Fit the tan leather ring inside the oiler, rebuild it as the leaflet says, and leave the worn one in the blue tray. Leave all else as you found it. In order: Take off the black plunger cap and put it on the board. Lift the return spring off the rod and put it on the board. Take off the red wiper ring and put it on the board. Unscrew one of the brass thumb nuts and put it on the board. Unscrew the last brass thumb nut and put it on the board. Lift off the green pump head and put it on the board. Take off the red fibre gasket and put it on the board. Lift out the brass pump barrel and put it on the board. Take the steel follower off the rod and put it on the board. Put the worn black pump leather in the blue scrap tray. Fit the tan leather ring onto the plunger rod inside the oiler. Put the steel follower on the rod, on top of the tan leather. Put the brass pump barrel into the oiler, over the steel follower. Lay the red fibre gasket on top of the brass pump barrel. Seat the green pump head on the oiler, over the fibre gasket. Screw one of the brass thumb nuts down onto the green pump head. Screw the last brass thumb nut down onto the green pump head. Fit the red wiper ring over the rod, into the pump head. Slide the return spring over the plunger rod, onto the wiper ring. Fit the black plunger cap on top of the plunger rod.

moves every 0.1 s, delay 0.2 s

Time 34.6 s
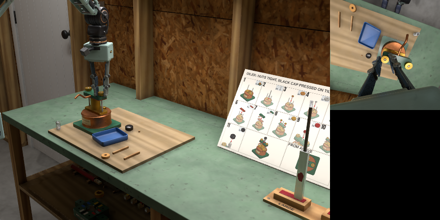C521 R442619615500600499401501511025e408498552

R500498502501446501500
R500498502502446501500
R500498502502446501500
R500498502501446501500
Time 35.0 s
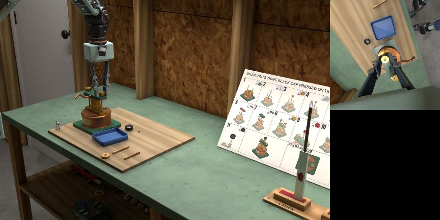C521 R442619615501600499423500436025e414500548

R500498502501446500500
R500498502501445500500
R500498501501446501500
R501498501501447501500
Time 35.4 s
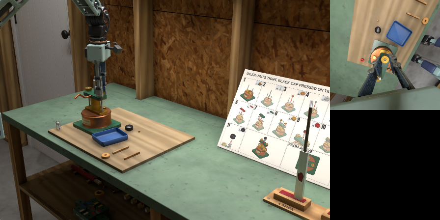C521 R442619615500600499493499400025e420503544

R501497501502446500500e516512487
R501497501502450500500
R501497501502469501500
R501497501501490501500
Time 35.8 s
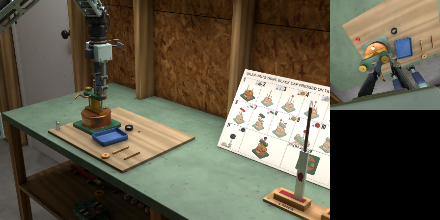C521 R442619615500600499568499426025e426508540

R501498501501498500500
hold
hold
R501498501500501500510
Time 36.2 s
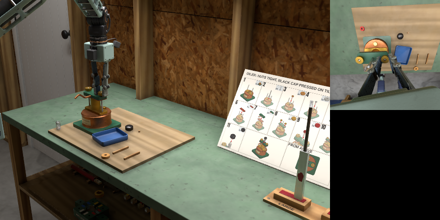C521 R442619615500600500586500448025e429510538

R501498501500501500508
hold
hold
R499499500500502500500
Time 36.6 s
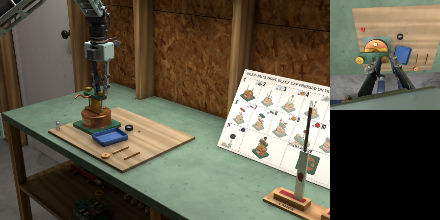C521 R442618616500600500586500448032e429509538

R499492500500511500500
R499485500500523500500
R500485500500538500500
R500489500499551500500
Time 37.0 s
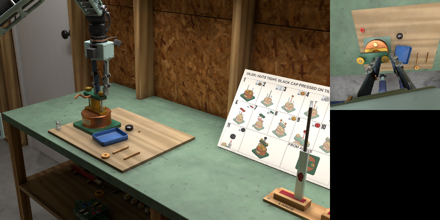C521 R442617616500600500582500442033e428508538

R500494500499556500500
R500498500499558500500
R500500500500557500500
R500500500500557500500
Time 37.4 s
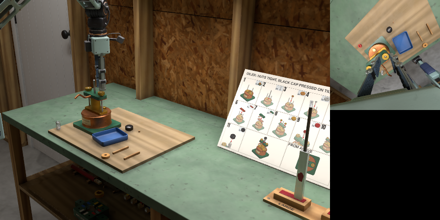C521 R442612616500600500526500404033e421502540

R499500500499557500500
R500500500499557500500
R500500500499558500500
R500500499499558500500e489495508
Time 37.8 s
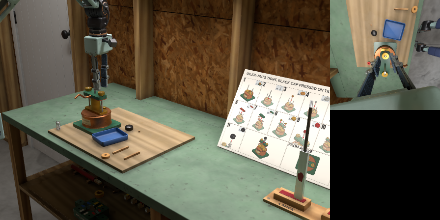C521 R442612616500600500445500416033e414498544

R500500500499557500500
R500500500499557500500
R500500500500557500500
R500500500500557500500
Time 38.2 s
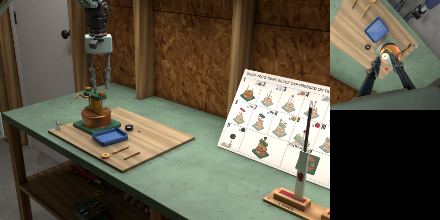C521 R442612616500600500401500489033e409496549

R500500500499556500500
R500500500499558500500
R499500500499557500500
R500500499499558500500
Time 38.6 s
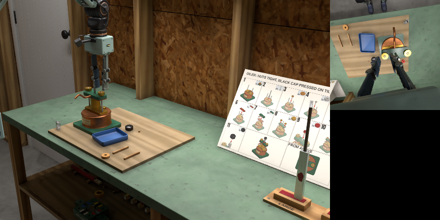C521 R442612616500600500426500568033e403495553

R500500500499558500500
R500500500499557500500
R500500500499557499500
R500500500499556499500
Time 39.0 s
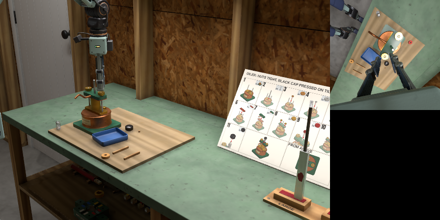C521 R442612616499600500504500600033e397494557

R500500500499558500500
R500500500499558500500e490502508
R500501500499556500500
R500502500499558499500
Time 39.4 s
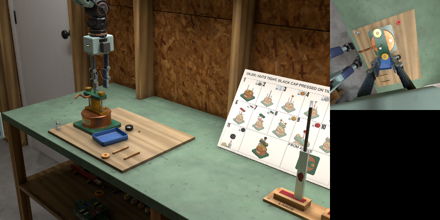C521 R442612616500600500579500562033e392494562

R500506500499557499500
R500511500499554500500
R501514500500543500500
R500515500500530499500
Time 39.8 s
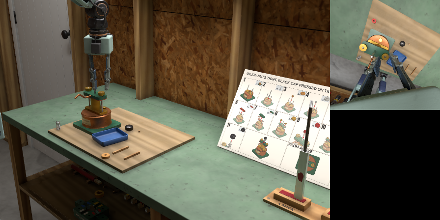C521 R442613616500600500598500481033e387496566

R500510499500516499500
R499504500500505500500
hold
R500499500
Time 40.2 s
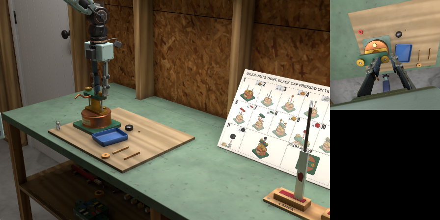C521 R442618616500600500578500438033e385499571

hold
hold
R500500500500500500466
hold
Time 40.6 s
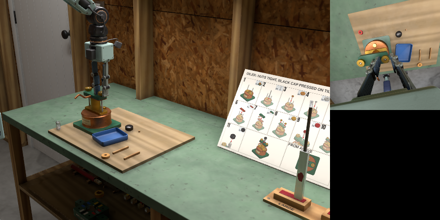C521 R442618616500600500578500437033e385499571

hold
R500500500
hold
hold
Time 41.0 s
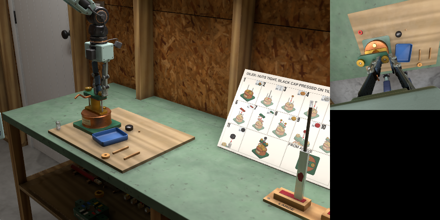C521 R442618616500600500578500437026e385499571

R500500500500488500500
R500500500500467500500
R500500500500452500500
R500500500501446500500
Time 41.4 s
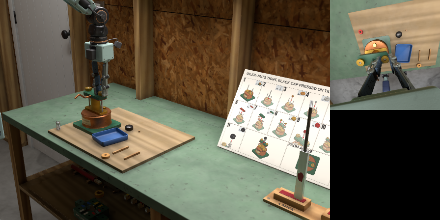C521 R442618616500600500582500443025e385499570

R500500500501445501500
R500500500501447501500
R500500500501447501500
R500500500501446501500
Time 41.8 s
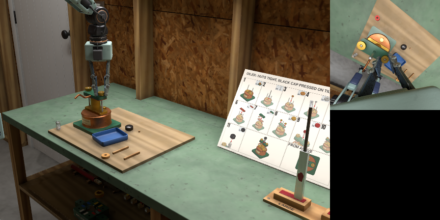C521 R442618616500600500599500516025e390498566

R500500500501446501500
R501500500501447500500e516499488
R501499501501446500500
R501499501501447501500
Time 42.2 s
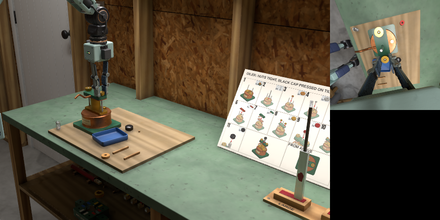C521 R442618616500600500557500582025e395497562

R501499501501446501500
R501499501501447500500
R501499501502447500500
R501499501502445501500
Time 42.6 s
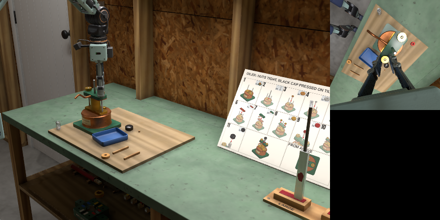C521 R442618615500600499479501598025e402497557

R501499501502447501500
R501499502502447501500
R501499502501448500500
R501499502501446500500
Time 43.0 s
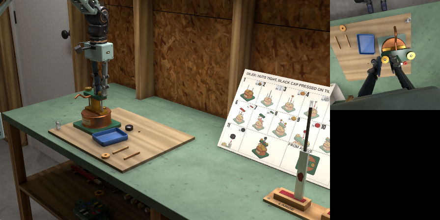C521 R442618615500600499415500553025e407497553

R500498502501446501500
R500498502502445501500e517506487
R500498502502447501500
R500498502501447501500
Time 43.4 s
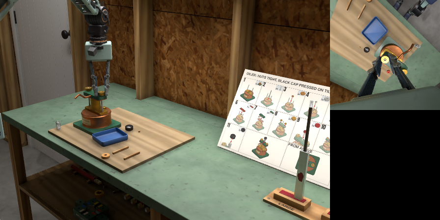C521 R442618615500600499403500475025e412499549

R500498502501447500500
R500498502501447500500
R500498502501446501500
R500498502501446501500
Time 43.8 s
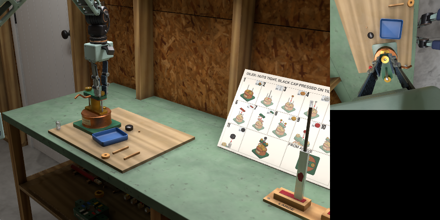C521 R442619615500600499450500413025e419502545

R500498502502446500500
R500497501502446500500e515511487
R500497501502447501500
R500497501501446501500
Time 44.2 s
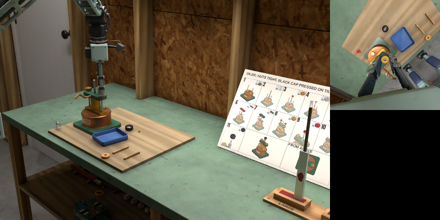C521 R442619615500600499529499404025e424506541

R501497501501458500500
R501497501501479500500
hold
hold
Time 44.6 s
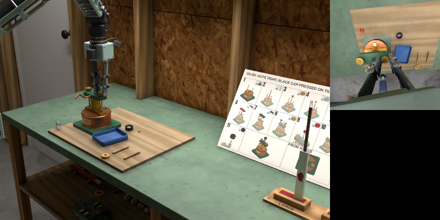C521 R442619615500600499586499449025e430511537

R501497501501501500510
R501497501501501500508
hold
hold
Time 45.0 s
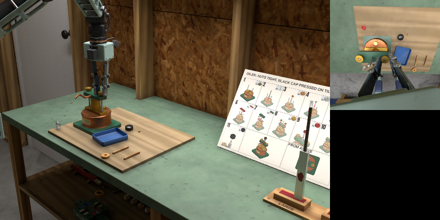C521 R442619615500600499588499453026e430511537

R499500500500502501500
R499493500500511501500
R499485499500523500500
R499484500499538500500
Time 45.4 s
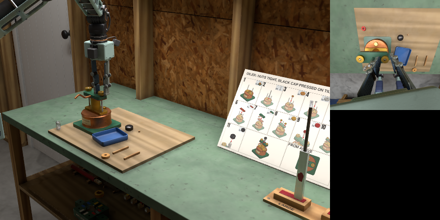C521 R442618616500600500588500452033e430511536

R500489500499550500500
R500495500499556500500
R500499500499557500500e487490508
R500500500499558500500
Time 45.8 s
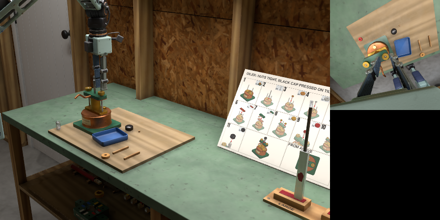C521 R442612616500600500550500414033e425505538

R500500500499557500500
R500500500500558500500
R500500500500556500500
R500500500499558500500
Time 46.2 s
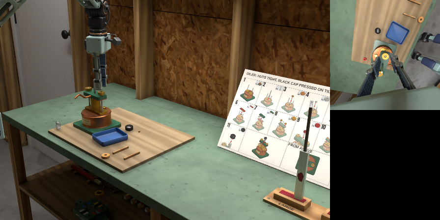C521 R442612616500600500467500406033e419500542

R500500500499558500500
R500500500499557500500
R500500500499557500500
R500500500499556500500
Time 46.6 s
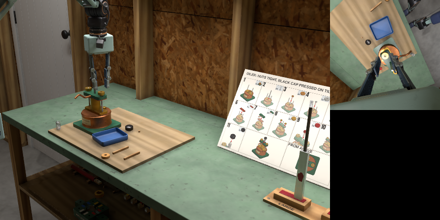C521 R442612616500600500407500463033e412497546

R500500500499557500500e489496507
R500500500499558500500
R500500500499558500500
R499500500499557499500
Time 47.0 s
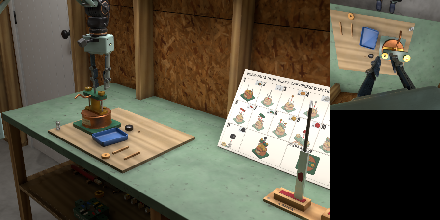C521 R442611616500600500411500546033e406495550

R499500500499558499500
R500500500500557500500
R501500500500557500500
R500500499499558500500
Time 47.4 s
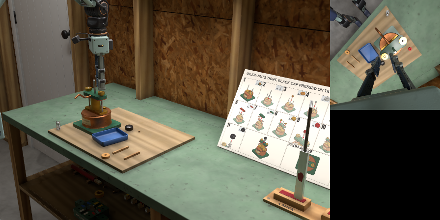C521 R442611616500600500478500597033e401494555

R499500500499557500500
R500500500499557500500
R500501500499558500500e490501508
R500501500499557499500
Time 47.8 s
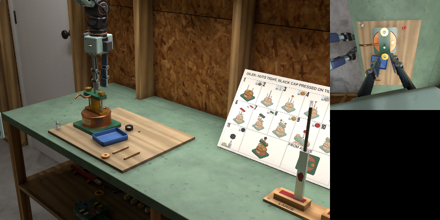C521 R442611616500600500559500581033e395494559

R500501500499558499500
R500505500499556500500
R500511500499555500500
R500515500499544500500
